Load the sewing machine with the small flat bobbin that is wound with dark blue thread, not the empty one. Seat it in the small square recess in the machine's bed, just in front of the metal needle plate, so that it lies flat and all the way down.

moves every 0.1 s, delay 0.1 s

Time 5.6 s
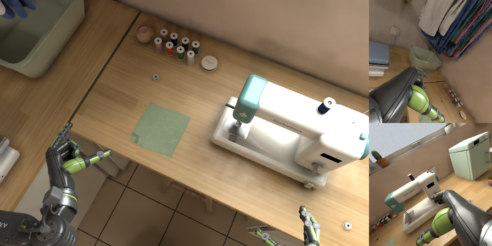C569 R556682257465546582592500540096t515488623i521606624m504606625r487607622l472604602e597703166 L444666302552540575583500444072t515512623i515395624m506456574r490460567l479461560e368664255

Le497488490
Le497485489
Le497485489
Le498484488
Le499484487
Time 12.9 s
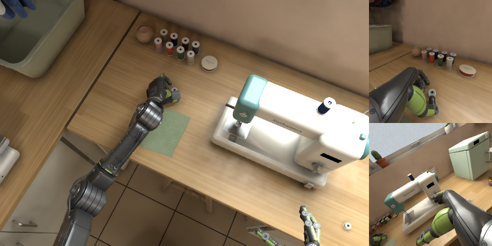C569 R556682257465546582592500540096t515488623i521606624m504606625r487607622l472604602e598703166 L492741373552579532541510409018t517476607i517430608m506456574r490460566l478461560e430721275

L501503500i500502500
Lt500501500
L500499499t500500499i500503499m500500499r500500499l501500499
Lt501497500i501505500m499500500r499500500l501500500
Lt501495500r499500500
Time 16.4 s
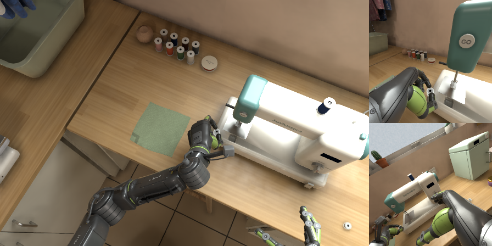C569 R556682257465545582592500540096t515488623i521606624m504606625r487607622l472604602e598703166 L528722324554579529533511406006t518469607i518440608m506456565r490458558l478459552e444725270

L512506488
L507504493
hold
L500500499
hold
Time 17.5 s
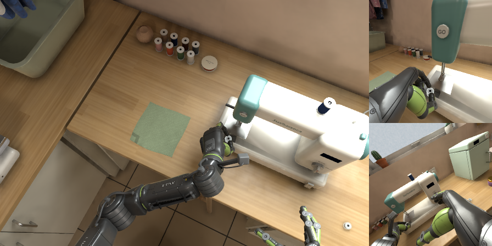C569 R556682257465545582592500540096t515488623i521606624m504606625r487607622l472604602e597703166 L537725321554579528533511406006t518469607i518440608m506456567r490458560l479460554e452724266

L505502503
L503502502
L501501501
L499501499
L498502499
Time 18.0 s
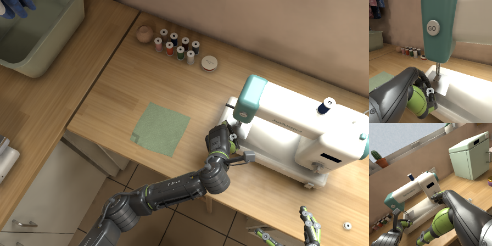C569 R556682257465545582592500540096t515488623i521606624m504606625r487607622l472604602e597703166 L540727323554579528533511406006t518469607i518440608m506456567r490458560l479460554e455723266

L498503500
L499502500
L499502499
L499502499
hold
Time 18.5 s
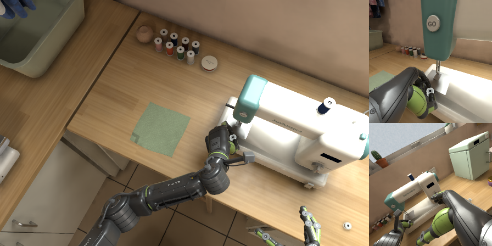C569 R556682257465545582592500540096t515488623i521606624m504606625r487607622l472604602e597703166 L540729323554579528533511406006t518469607i518440608m506456567r490458560l479460554e454724265

hold
hold
Lt500499499i500502499
Lt499500500i500501500
Lt500502500i500498500
Lt500505501i500495500
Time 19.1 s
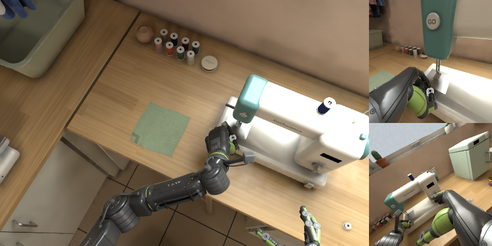C569 R556682257465545582592500540096t515488623i521606624m504606625r487607622l472604602e597703166 L540729323554579528533511406006t517469607i518440609m506456567r490458560l479460554e454724265

Lt500507500i499492499m500500502r500501502l500500501
Li499494500m500501504r500502503l500501503
Lm500501505r500502503l500502503
Li499500500m500501505r500501503l501502503
L498498499t497510499i499493499l501501502
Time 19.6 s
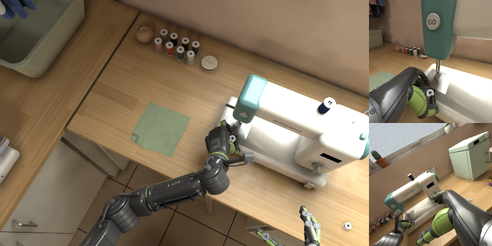C569 R556682257465545582592500540096t515488623i521606624m504606625r487607622l472604602e597703166 L540729323554579528533511406016t518476607i517432608m506457571r490460563l478461557e454724265

L497496497t496511499m500500502r500500502
L495492495500501499500t498507499l500500501
L493487492500501498500t501500500i500498500r500500501
L489482487501500498500l500499501e492500504
L485479483501500498500t502498500e489500505
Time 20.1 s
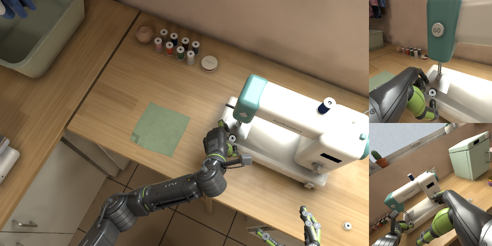C569 R556682257465545582592500540096t515488623i521606624m504606625r487607622l472604602e597703166 L538725320556578528533510406027t516483606i516425607m506457574r490460565l479462559e453725266

L481476480501500497500
L478475477501501497500t500499500
L478477478500501497500
L481481481500500497500e490499505
L485485484500500498500e489495507
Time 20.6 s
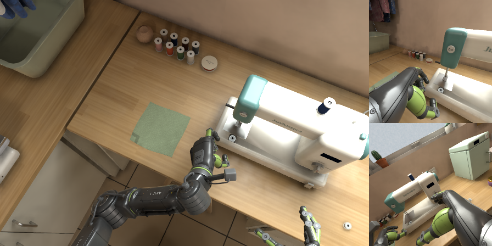C569 R556682257465545582592500540096t515488623i521606624m504606625r487607622l472604602e597703166 L528713309560575529533510406025t517481606i517425607m506457574r490460566l479461559e446726268

L489488488500501499500e491493507
L492492493e493494505
L496497497500500500500
hold
hold
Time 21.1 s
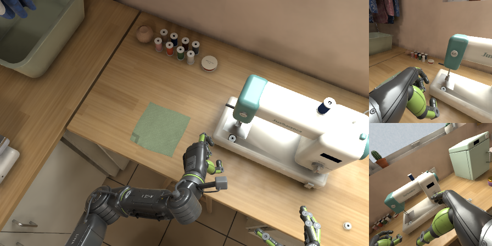C569 R556682257465545582592500540096t515488623i521606624m504606625r487607622l472604602e597703166 L524709305561574529532510406025t517481606i517425607m506457574r490460566l479461559e442724270

hold
hold
hold
hold
hold
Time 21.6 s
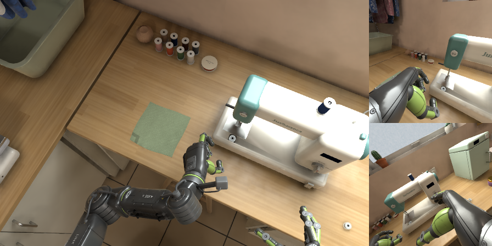C569 R556682257465545582592500540096t515488623i521606624m504606625r487607622l472604602e597703166 L524709305561574529532510406025t517481606i517425607m506457574r490460566l479461559e442724270

hold
hold
hold
hold
hold
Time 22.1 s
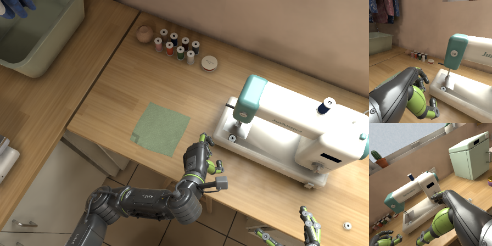C569 R556682257465545582592500540096t515488623i521606624m504606625r487607622l472604602e598703166 L524709305561574529532510406025t517481606i517425607m506457574r490460566l479461559e442724270

done
